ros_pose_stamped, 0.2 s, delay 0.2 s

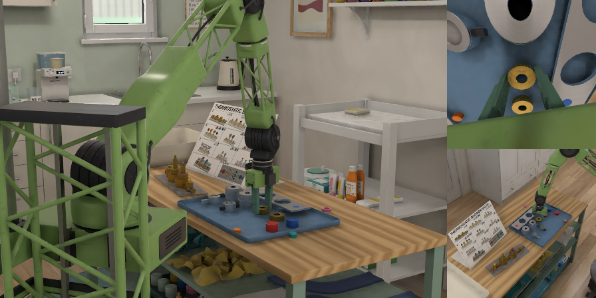R 767 -140 12, 0 0 -100, 90 -44 0, 47. Base. Camera -1179 -705 628, 92 33 -20, 34 -94 0
pose: {position: {x: 0.7668, y: -0.1401, z: 0.0116}, orientation: {x: 0.849, y: 0.528, z: 0.001, w: 0.002}}
gripper: {position: 0.0469}
base: {forward: 0.0000, left: 0.0000, turn_left: 0.000}

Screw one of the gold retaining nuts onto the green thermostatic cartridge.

pose: {position: {x: 0.7853, y: -0.1130, z: 0.0871}, orientation: {x: 0.792, y: 0.610, z: 0.000, w: 0.002}}
gripper: {position: 0.0370}
base: {forward: 0.0000, left: -0.0001, turn_left: 0.000}
